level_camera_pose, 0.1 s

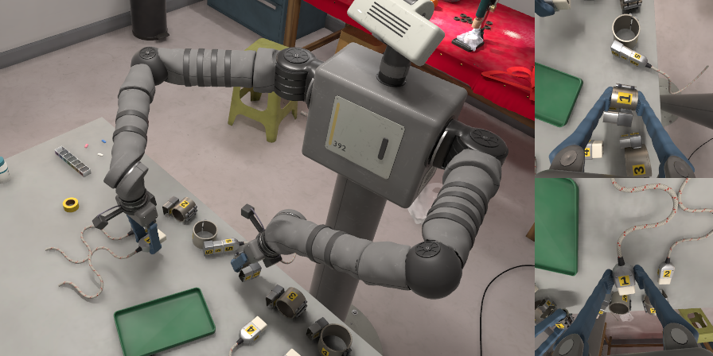R -213 1081 874, 11 99 7, -75 4 66, 39. L 38 1093 837, -32 88 34, 82 8 57, 38. Camera 1956, 6 69 72, 100 -8 0
R447770469511599507425504566039 L509773459468588534582508557038

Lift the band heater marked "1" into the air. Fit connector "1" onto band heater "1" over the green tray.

R451757461519598491424520562029 L505765457454578542581517556029
